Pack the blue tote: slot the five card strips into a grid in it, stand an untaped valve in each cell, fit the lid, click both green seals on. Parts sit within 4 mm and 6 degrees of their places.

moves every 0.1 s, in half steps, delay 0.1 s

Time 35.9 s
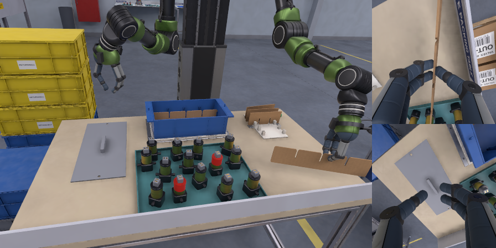C531 R437582449500600500596500473021t500480646i512518646m488518646e482555520 L619604393503600507469508405000t500509644i512493646m488494646e604538491

L445468541500588500500
L443482543502592501500
L443486543502594501500
L443488543502594501500
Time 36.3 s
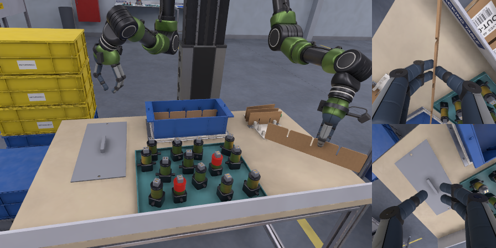C531 R437582449500600500596500473021t500480646i512518646m488518646e482555520 L611599400507600505429508430000t500509644i512493646m488494646e603540494

L441488542499592502500
L441488542499592502500
L443488543496592501500
L442488545492592498500
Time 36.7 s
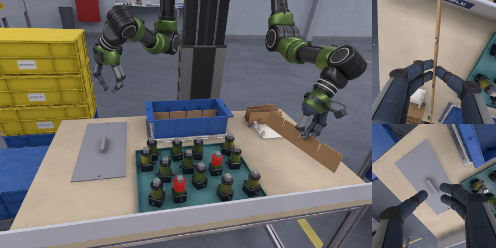C531 R437582448500600500596500473021t500480646i512518646m488518646e482555520 L603597405508600502406508468000t500509644i512493646m488494646e601541495

L444490545486592496500
L446490546479590494500
L447488544471588492500
L449490544465584491500
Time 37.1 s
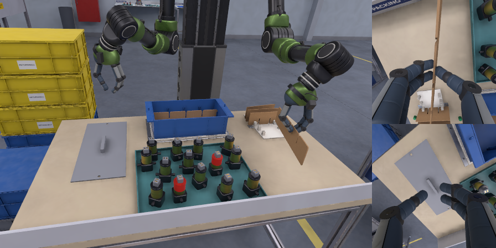C531 R437582448500600500596500473021t500480646i512518646m488518646e482555520 L594595411508599491402510518000t500509644i512493646m488494646e597544500

L449490544460582487500
L451492543459580485500
L451492543460578481500
L452490541462576479500
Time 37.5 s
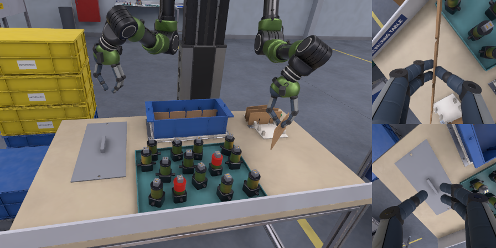C531 R437582449500600500596500473021t500480646i512518646m488518646e482555520 L586594418505594467420524556000t500509644i512493646m488494646e594550512

L452490541465576476500
L452490541467574475500
L452492541472574472500
L452492541477572469500
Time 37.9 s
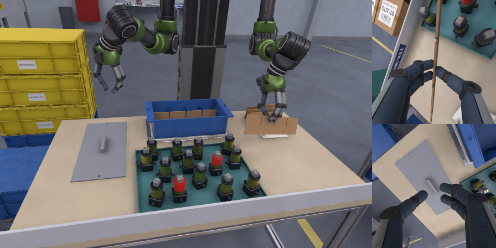C531 R437582449500600500596500473021t500480646i512518646m488518646e482555520 L577592424497584446457548577000t500509644i512493646m488494646e591554526

L452490539480572468500
L452490539482572466500
L452490539485572465500
L452490539489570464500
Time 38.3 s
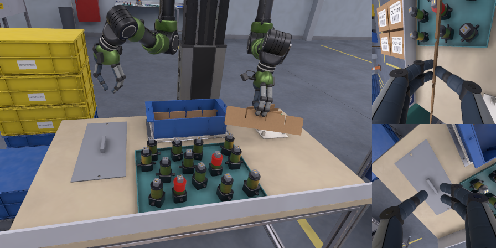C531 R437582449500600500596500473021t500480646i512518646m488518646e482555520 L570591429490579440494560580000t500509644i512493646m488494646e590555532

L451490537489570464500
L451488537491570464500
L451490537491570464500
L453488537493572463500
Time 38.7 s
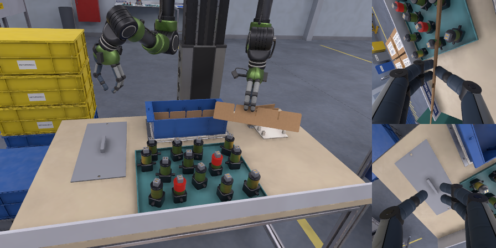C531 R437582448500600500596500473021t500480646i512518646m488518646e482555520 L561589435481578441540561568000t500509644i512493646m488494646e590555537

L453490537495572464500
L453488537497572464500
L451488537497572464500
L451488537500574463500
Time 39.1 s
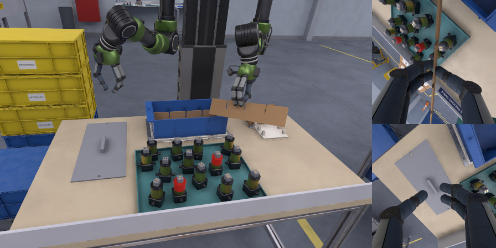C531 R437582449500600500596500473021t500480646i512518646m488518646e482555520 L553588441475581447574551543000t500509644i512493646m488494646e589555538

L451490537504574462500
L449488536508576463500
L449488536512576462500
L449488536516578463500
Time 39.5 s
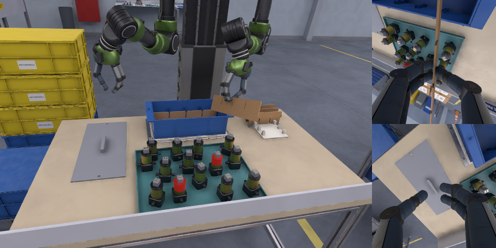C531 R437582449500600500596500473021t500480646i512518646m488518646e482555520 L545586447473588460594533509000t500509644i512493646m488494646e587555537

L449488534518580463500
L449488534522580464500
L448488534526582466500
L447488535527582468500
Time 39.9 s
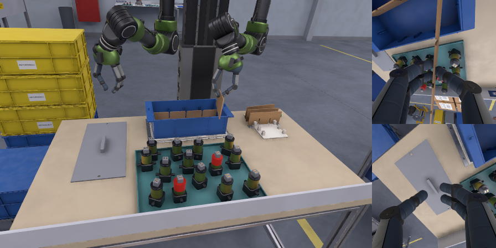C531 R437582448500600500596500473021t500480646i512518646m488518646e482555520 L537585451478595478595516475000t500509644i512493646m488494646e584555533

L447488535524584471500
L446488537521586477500
L446488539515590481500
L445488541510592486500
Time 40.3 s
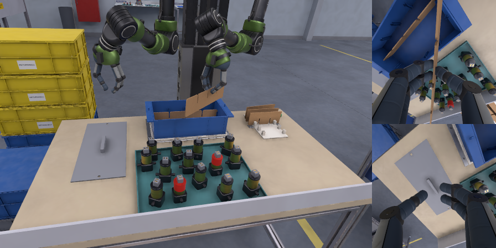C531 R437582448500600500596500473021t500480646i512518646m488518646e482555520 L529583457489599499577508436000t500509644i512493646m488494646e578553529

L447504542506590493500
L450534538503584497500
L460564533502568501500
L475582522500544500500
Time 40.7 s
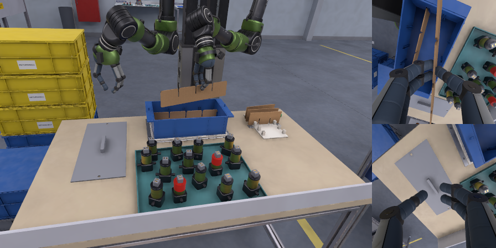C531 R437582449500600500596500473021t500480646i512518646m488518646e482555520 L519585464498600508533508406000t500509644i512493646m488494646e577553531

L488572513499522502500t500491496i500509496m500510495
L497546505
L501522504
L501506502500502500500
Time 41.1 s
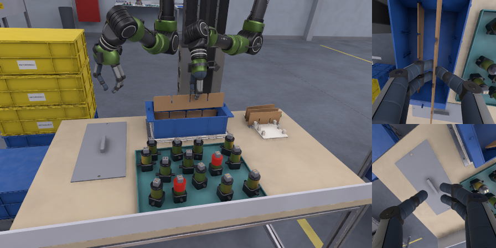C531 R437582448500600500596500473021t500480646i512518646m488518646e482555520 L517596466499600508519508402000t500509644i512493646m488494646e579554533

hold
hold
hold
hold
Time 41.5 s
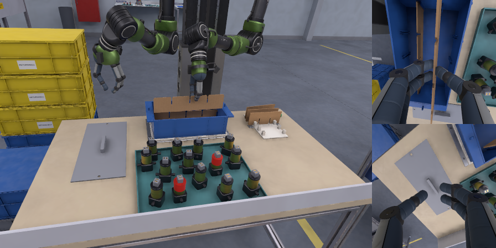C531 R437582448500600500596500473021t500480646i512518646m488518646e482555520 L517596466499600508518508402000t500509644i512493646m488494646e579554533

hold
hold
L503498503
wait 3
L501500504502504501500
L501502504506506502500
L501502504
L501502502503504503500
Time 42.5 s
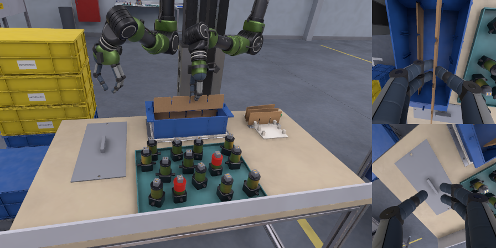C531 R437582448500600500596500473021t500480646i512518646m488518646e482555520 L517596466499600510516510402000t500509644i512493646m488494646e579554533

L501506502
L501514502
L501524502
L501532502
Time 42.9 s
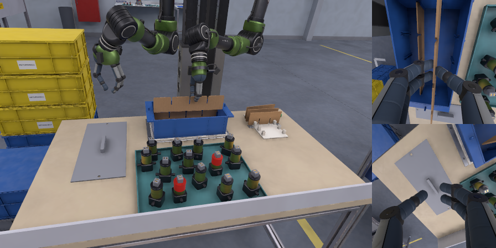C531 R437582448500600500596500473021t500480646i512518646m488518646e482555520 L517598466498599511515511402000t500509644i512493646m488494646e580554533

L501538502
L501538502
L501532502
L499524502
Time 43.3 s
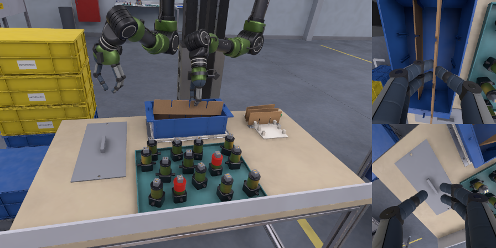C531 R437582449500600500596500473021t500480646i512518646m488518646e482555520 L517603466498599511515511402000t500509644i512493646m488495646e580554534

L498516501m500509497
L498512501
L498510501
L497512503
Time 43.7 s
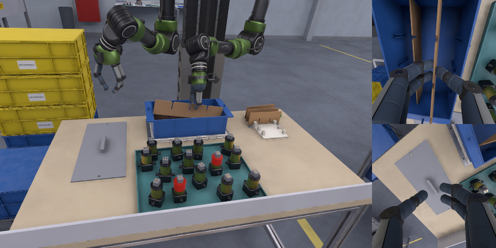C531 R437582449500600500596500473021t500480646i512518646m488518646e482555520 L517606466498599511515511402000t500509644i512493646m488494646e581554534

L497516503
L499516502
hold
L503506503
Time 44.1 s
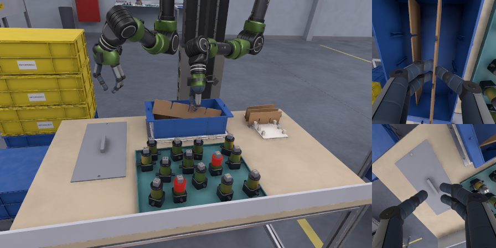C531 R437583448500600500596500473021t500480646i512518646m488518646e482555520 L517609466498599511515511402000t500509644i512493646m488494646e581554534

hold
hold
hold
L501482502501500498500
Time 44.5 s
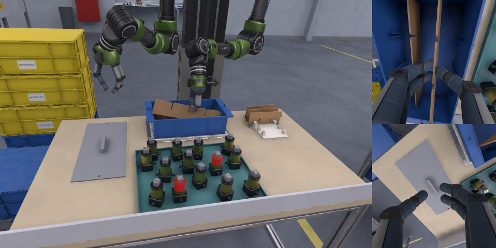C531 R437582449500600500596500473021t500480646i512518646m488518646e482555520 L517609466498599511515511402000t500509644i512493646m488494646e581554534

L501462502
L501444502
L501436502
L501434502
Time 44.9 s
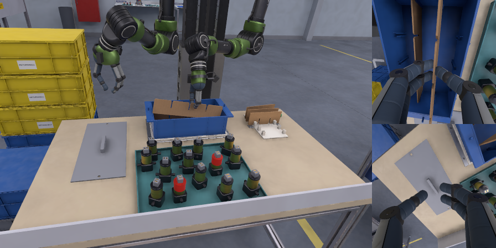C531 R437582448500600500596500473021t500480646i512518646m488518646e482555520 L517602466498599511515511402000t500509644i512493646m488494647e580554534

L501438502
L501456502
L501474502
hold
